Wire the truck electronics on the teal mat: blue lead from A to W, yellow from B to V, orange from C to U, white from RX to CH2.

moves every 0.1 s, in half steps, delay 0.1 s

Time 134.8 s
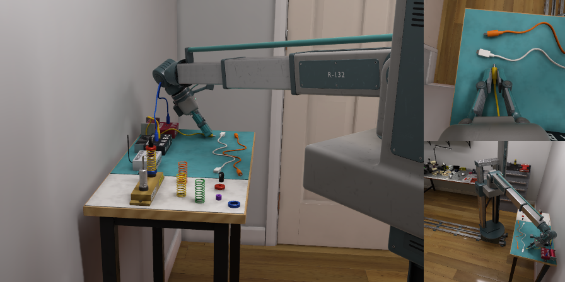C517 R497630699555583502504500400011e480578678

hold
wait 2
R500492500499500506500
R498482500500500512500
R492460501499502522500
R482436501499502530500
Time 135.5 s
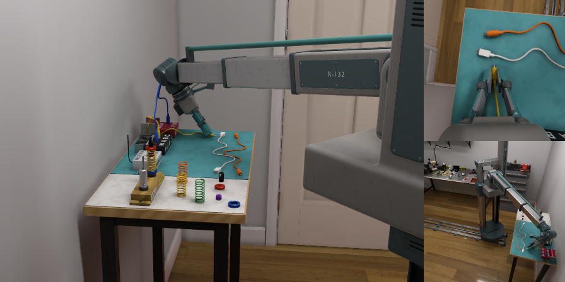C517 R497629699553585502504500400011e481577678

R469412503499502536500
R459396504500502542500
R450384507499504548500
R446380508498506552500
R442384507500506555500
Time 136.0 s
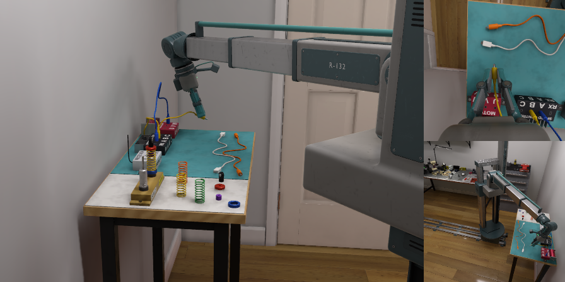C517 R490611700530595501502500400011e488556679

R440394507499506557500
R440414507501506561500
R444438510501506561500
R448472510503506561500
R452506509503506561500
